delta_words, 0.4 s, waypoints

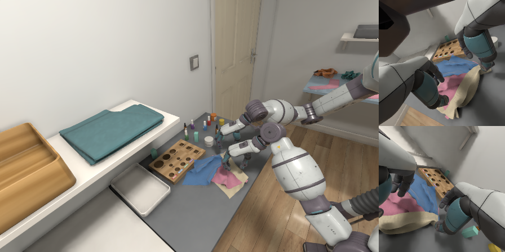R 149 662 743, -8 100 1, -98 -8 16, 43, tips 21 26 153, 30 90 155, 6 90 155. L 164 664 598, -8 100 1, 99 8 -6, 43, tips 21 -26 153, 30 -90 155, 6 -90 154. Base. Camera 755, -5 57 82, 100 9 0

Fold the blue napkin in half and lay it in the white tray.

R right 5 up 8 away 3 cw 2 open 6t500498500i500502500m500503500 L left 71 down 2 cw 3 tipright 1 open 7t501504500i500496500m500496500 B500500500
